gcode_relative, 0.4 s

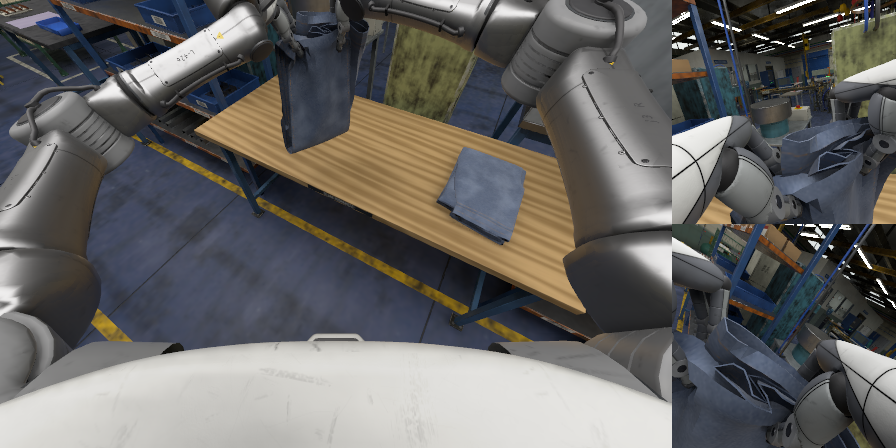R 876 0 449, 22 15 -96, 91 32 26, 10, tips 15 28 135, 26 54 136, 7 55 137, -11 52 131. L 843 98 448, 32 -45 -83, -95 -11 -31, 8, tips 15 -30 136, 26 -53 135, 8 -55 137, -11 -52 132. Base. Head 0 57. Camera 129 1 693, 54 0 -84, 0 -100 0

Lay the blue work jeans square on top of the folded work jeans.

T1 G91 G1 X0.0 Y0.0 Z0.0 A0.0 B0.0 C0.0 S0.0
T2 G91 G1 X0.0 Y0.0 Z0.0 A0.0 B0.0 C0.0 S0.0
